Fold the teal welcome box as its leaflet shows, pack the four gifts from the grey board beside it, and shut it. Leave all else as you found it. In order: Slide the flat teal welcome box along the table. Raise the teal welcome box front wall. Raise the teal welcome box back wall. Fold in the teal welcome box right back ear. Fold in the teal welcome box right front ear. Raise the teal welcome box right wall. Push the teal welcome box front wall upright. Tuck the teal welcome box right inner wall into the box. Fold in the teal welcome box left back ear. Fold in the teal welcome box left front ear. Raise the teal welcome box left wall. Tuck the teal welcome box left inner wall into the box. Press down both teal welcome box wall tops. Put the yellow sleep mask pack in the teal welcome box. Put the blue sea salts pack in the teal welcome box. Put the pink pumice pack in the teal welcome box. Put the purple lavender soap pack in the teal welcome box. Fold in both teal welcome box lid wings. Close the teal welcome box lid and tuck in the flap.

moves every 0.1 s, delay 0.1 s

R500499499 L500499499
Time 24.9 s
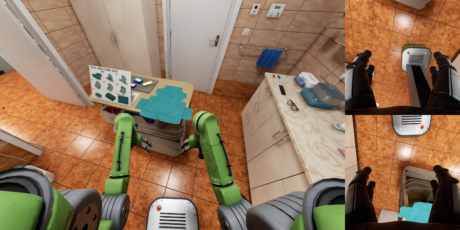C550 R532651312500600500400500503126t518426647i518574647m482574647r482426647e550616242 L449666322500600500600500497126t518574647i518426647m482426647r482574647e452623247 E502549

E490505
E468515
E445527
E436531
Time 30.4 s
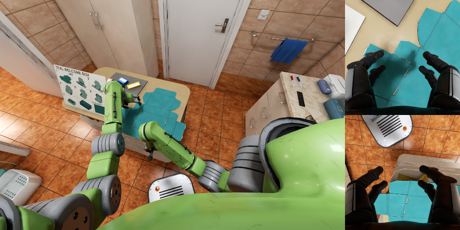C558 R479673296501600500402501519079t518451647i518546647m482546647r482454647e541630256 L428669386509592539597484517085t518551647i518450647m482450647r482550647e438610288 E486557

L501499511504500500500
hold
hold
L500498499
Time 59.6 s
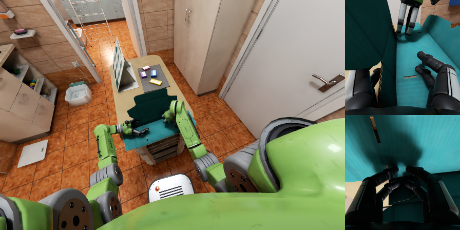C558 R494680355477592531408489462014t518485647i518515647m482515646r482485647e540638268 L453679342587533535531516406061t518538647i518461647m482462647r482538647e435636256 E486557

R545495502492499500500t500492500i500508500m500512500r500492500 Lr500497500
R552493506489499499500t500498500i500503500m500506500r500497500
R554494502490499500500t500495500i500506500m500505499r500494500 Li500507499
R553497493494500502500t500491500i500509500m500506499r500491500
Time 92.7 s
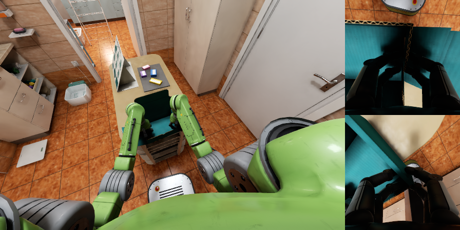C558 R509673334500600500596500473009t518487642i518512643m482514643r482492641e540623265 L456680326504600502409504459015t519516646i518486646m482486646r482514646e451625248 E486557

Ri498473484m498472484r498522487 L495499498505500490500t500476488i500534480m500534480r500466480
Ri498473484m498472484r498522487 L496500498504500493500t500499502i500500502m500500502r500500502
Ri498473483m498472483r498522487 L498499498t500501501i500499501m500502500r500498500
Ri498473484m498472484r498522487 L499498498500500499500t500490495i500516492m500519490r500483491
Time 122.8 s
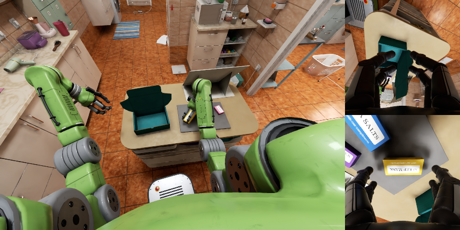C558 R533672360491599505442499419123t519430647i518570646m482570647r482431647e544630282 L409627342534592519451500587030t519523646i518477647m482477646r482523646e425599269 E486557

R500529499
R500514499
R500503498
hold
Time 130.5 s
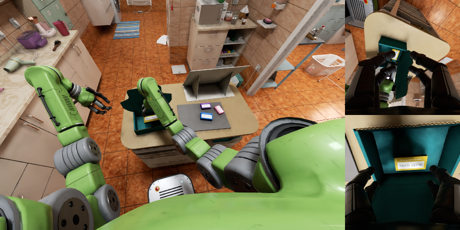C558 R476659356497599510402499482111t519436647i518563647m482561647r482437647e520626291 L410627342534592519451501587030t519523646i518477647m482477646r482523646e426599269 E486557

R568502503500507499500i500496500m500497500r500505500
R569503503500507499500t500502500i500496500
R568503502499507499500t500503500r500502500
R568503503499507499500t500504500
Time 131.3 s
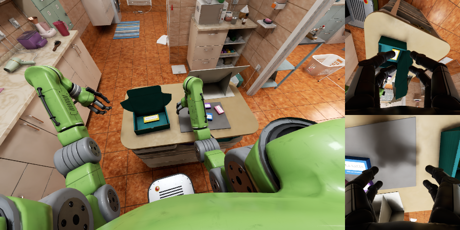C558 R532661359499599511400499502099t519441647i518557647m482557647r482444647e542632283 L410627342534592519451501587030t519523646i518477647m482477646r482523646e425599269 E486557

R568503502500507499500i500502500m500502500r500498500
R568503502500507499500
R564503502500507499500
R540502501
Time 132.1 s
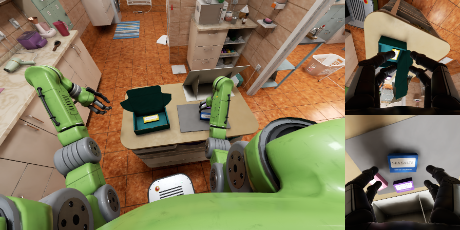C558 R563663361501599510401499514101t519442647i518558647m482558647r482442647e552631284 L409627342534592519451501587030t519523646i518477647m482477646r482523646e425599269 E486557

hold
hold
hold
hold
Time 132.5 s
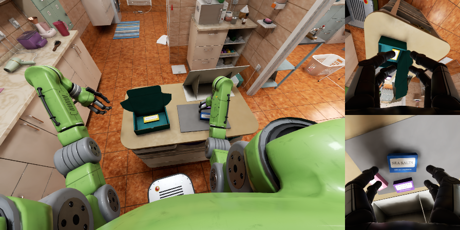C558 R563663361501599510401500514101t519442647i518558647m482558647r482442647e551631285 L409627342534592519451501587030t519523646i518477647m482477646r482523646e425599269 E486557

R499499498
hold
hold
hold
R500514498t500501500i500499500m500499500e499499495 Le499501501
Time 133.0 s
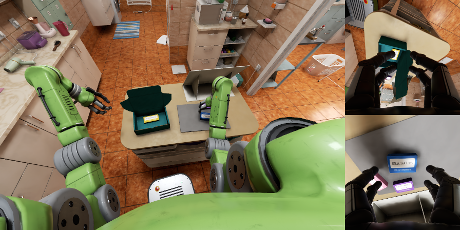C558 R563663361501599510401500514101t519442647i518558647m482558647r482442647e551631284 L409627342534592519451501587030t519523646i518477647m482477646r482523646e425599269 E486557

R500527498500499500500t500504500i500496500m500495500r500504500
R499530497t500501500i500499500m500499500r500500499
R500526498t500503500i500497500m500496500r500504500
R500522498t500498500i500501500m500502500r500498500
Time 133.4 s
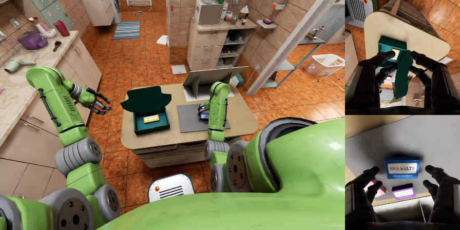C558 R563674360501600510401500513096t519444647i518556647m482556647r482444647e551635281 L409628342534592519451501587030t519523646i518477647m482477646r482523646e425600269 E486557

R500518499
R500510499r500498500
R500503499
hold
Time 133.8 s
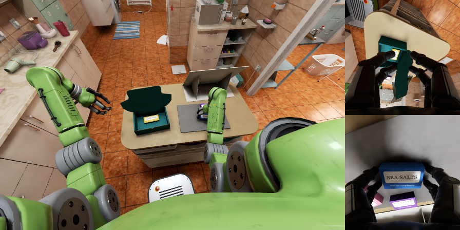C558 R563680360501599510401500513098t519442647i518557647m482557647r482443647e551637280 L409628342534592519451501587030t519523646i518477647m482477646r482523646e425600269 E486557

Rt500504500i500499500m500498500r500502500
Rt500506500i500497500m500495500r500504500
Rr500504500
Ri500497500m500495500r500505500
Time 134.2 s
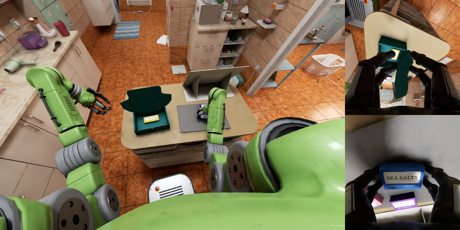C558 R563681360501599510401500513091t519447647i518555647m482554647r482446647e551637280 L409628342534592519451501587030t519523646i518477647m482477646r482523646e425600269 E486557

Ri500497500m500495500r500505500
Rt500501500i500496500m500495500r500505500
Rt500502500m500495500r500505500
Rt500503500i500496500m500495500r500505500
Rt500503500i500496500m500501500r500499500
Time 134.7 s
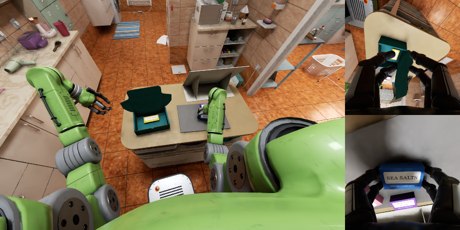C558 R563681360501599510401500513084t519450647i518550647m482549647r482450647e551637280 L409628342534592519451501587030t519523646i518477647m482477646r482523646e425600269 E486557

Rt500503500m500501500r500499500
Rt500499500i500500499m500499500r500501500
Rt500503500i500494500m500492500r500508500
Rt500507500i500489500m500486500r500514500
Rt500510500i500486500m500484500r500516500
hold
Rm500486499
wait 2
R501476499
R499454499
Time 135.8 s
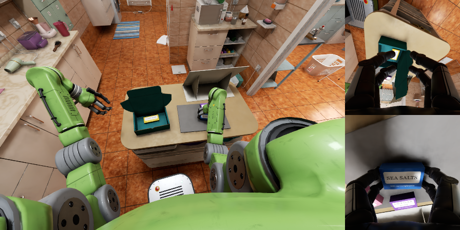C558 R563680360501600510401500513080t519451647i518548647m482547647r482451647e551636280 L409628342534592519451501587030t519523646i518477647m482477646r482523646e425600269 E486557

R491449498500499500500
R479458495500498500500
R462474492500496500500
R448488489499494500500
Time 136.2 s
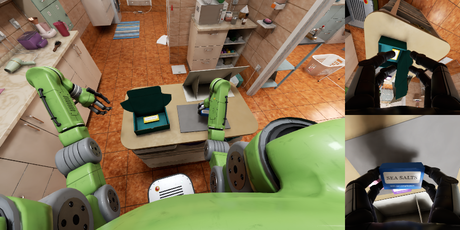C558 R557661359501599511401500511080t519451647i518548647m482547647r482451647e548630281 L409628342534592519451501587030t519523646i518477647m482477646r482523646e425600269 E486557

R440497487499494500500
R437498487500493500500
R437499487500493501500
R438498487500493501500
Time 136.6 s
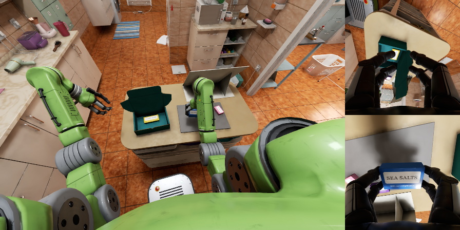C558 R532660354501599511400501502080t519451647i518548647m482547647r482451647e541631278 L410628342534592519451501587030t519523646i518477647m482477646r482523646e425600269 E486557

R437499487500493501500
R437499487500493501500
R437499487499493501500
R437498487499493501500
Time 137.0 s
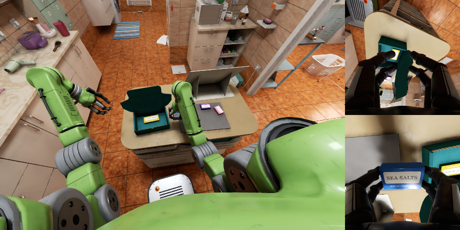C558 R505660349500599511400501492080t519451647i518548647m482547647r482451647e533630279 L410628342534592519451501587030t519523646i518477647m482477646r482523646e425600269 E486557

R437498487500493501500
R438498487500493501500
R438498487500493501500
R442498488500494502500
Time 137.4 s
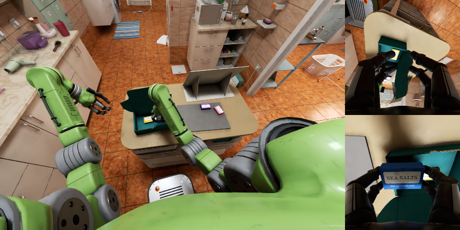C558 R479660344499600510402501482080t519451647i518548647m482547647r482451647e521629283 L410628342534592519451501587030t519523646i518477647m482477646r482523646e426600269 E486557

R463498492501496502500
hold
R500498499
hold
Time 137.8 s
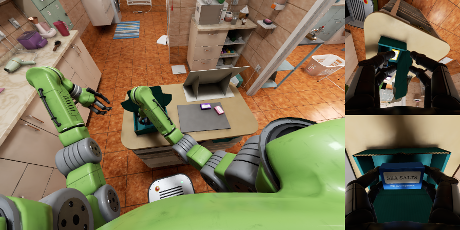C558 R466660341498599510403500477080t519451647i518548647m482547647r482451647e517628283 L410628342534592519451501587030t519523646i518477647m482477646r482523646e426600269 E486557

hold
hold
R501516500
R502533500
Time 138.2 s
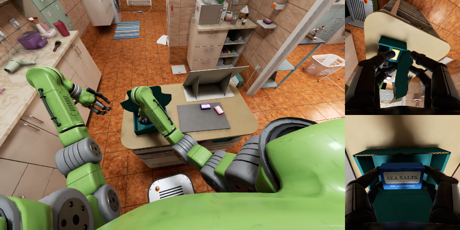C558 R465660341497599511403500477080t519451647i518548647m482547647r482451647e517629283 L410628342534592519451501587030t519523646i518477647m482477646r482523646e426600269 E486557

R503540500
R503537500
R503532500
R502524499t500507500i500490500m500489500r500511500
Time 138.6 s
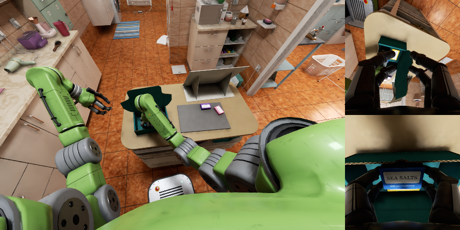C558 R466677341498599510403500477080t519451647i518548647m482547647r482451647e519635281 L410628342534592519451501587030t519523646i518477647m482477646r482523646e426600269 E486557

R501513499t500502500i500497500m500496500r500504500
Rt500499500i500501500m500501500r500499500
R501499500500500500500t500499500i500501500m500501500r500499500
Rt500498500i500502500m500502500r500498500
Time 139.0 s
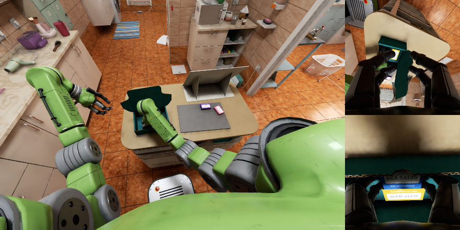C558 R466682341498599510403500477083t519450647i518549647m482549647r482450647e520636280 L410628342534592519451501587030t519523646i518477647m482477646r482523646e426600269 E486557

Rt500498500i500502500m500502500r500498500
Rt500495500i500506500m500506500r500495500
hold
Rr500497500
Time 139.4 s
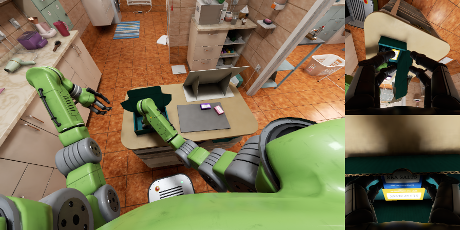C558 R466682342498599510403500477090t519446647i518553647m482553647r482447647e520636281 L410628342534592519451501587030t519523646i518477647m482477646r482523646e426600269 E486557

R501500499
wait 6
R502499499
hold
hold
hold
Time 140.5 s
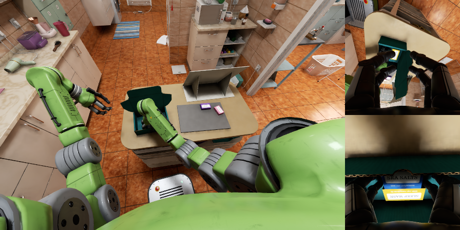C558 R466682342498599510403500477094t519444647i518555647m482555647r482445647e520636280 L410628342534592519451501587030t519523646i518477647m482477646r482523646e426600269 E486557

R502475498
R503452498
R507445499500501500500
R516455502500504500500t500504500i500498500m500498500r500502500
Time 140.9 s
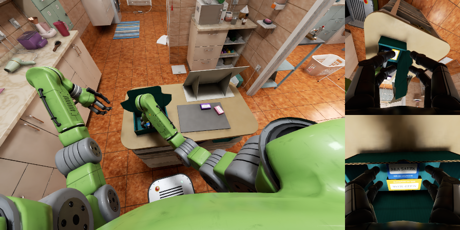C558 R468667341498599510403500478095t519444647i518555647m482555647r482445647e519632282 L410628342534592519451501587030t519523646i518477647m482477646r482523646e426600269 E486557

R534472508499511500500t500503500m500497500
R551489513499517500500t500506500i500492501m500492501r500508501
R561498516499521499500t500502500i500497500m500497500r500503500
R565501517500522499500t500502500i500496500m500496500r500504500
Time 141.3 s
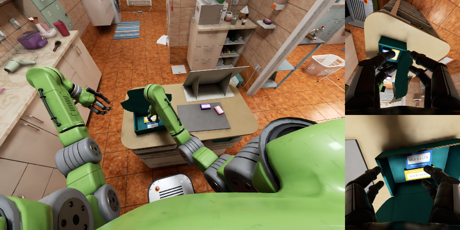C558 R486660346499599510400499499084t519450647i518550647m482550647r482450647e526631282 L410628342534592519451501587030t519523646i518477647m482477646r482523646e426600269 E486557

R565502517500522499500t500498499i500501499m500501499r500499499
R565503516500522499500t500500499i500497500m500497500r500503500
R564502516500522499500i500501500m500502500r500498500
R564502517500521499500i500501500
